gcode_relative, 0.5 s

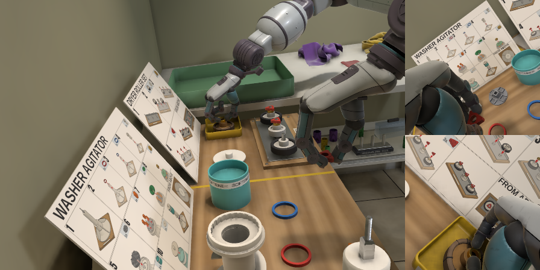R 726 -556 8, 5 0 -100, 100 1 5, 5, tips 24 38 133, 27 73 135, 9 54 82. L 711 93 185, 7 -2 -100, -95 30 -7, 11, tips 22 -40 153, 35 -75 155, 9 -67 154. Camera 1015 590 502, -17 -90 -41, -96 24 -13

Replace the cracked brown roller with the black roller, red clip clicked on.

T1 G91 G1 X-9.9 Y27.8 Z58.4 A0.1 B-0.2 C1.2 S0.0
T1 M100 (middle) 0.0 1.5 -2.4
T2 G91 G1 X0.0 Y0.0 Z0.0 A0.0 B0.0 C0.0 S0.0
T2 M100 (thumb) 1.6 0.7 0.0
T2 M100 (index) -0.9 0.1 -0.3
